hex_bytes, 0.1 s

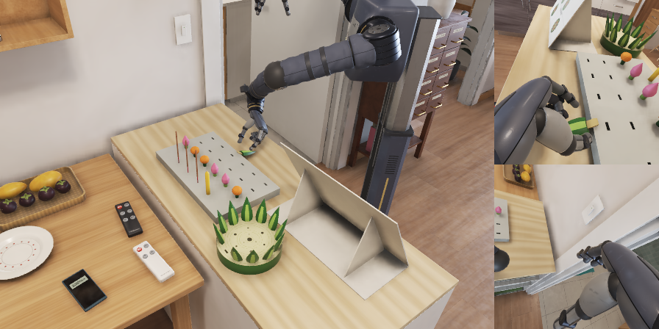R 109 504 1663, 0 100 0, -100 0 6, 96, tips 15 -12 123, 21 106 124, 4 106 125, -13 107 122, -28 104 102. L 10 900 1329, -53 68 -51, -72 -4 69, 29, tips 15 -16 124, 15 -77 126, 6 -44 74, -10 -40 66, -21 -39 60. Base. Camera 959, 1 60 80, 100 -2 0

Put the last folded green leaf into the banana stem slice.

8008008008008008000008008008008008008008008008008008008008008008007E57F681479183C845B22800800800800800800800800800800800800800800800800800800
